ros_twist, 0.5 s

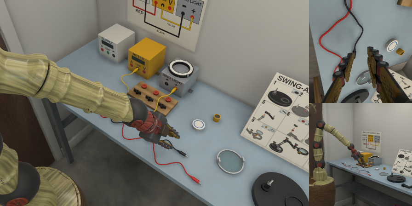R 452 -300 83, 47 -31 -83, 88 15 44, 32. Base. Camera -47 -455 843, 61 29 -74, 52 -85 9

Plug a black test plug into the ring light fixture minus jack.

twist: {linear: {x: -0.010, y: -0.031, z: -0.030}, angular: {x: 0.08, y: 0.03, z: -0.19}}
gripper: {position: 0.032}
cmd_vel: {linear: {x: 0.000, y: 0.000}, angular: {z: 0.000}}
